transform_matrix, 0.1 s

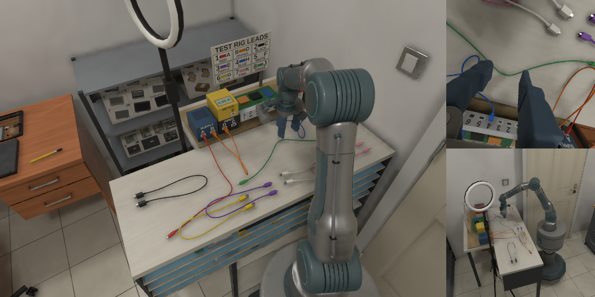R 512 -212 107, 0 0 -100, -1 100 0, 50. Base. Camera -102 306 873, 63 -27 -73, -45 -89 -6
matrix: -1.000 -0.011 0.005 0.512 -0.011 1.000 0.000 -0.212 -0.005 0.000 -1.000 0.107; gripper: 0.050
base: 0.000 0.000 0.000

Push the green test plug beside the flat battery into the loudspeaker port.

matrix: -0.984 0.180 0.007 0.506 0.180 0.984 -0.008 -0.236 -0.008 -0.007 -1.000 0.110; gripper: 0.060
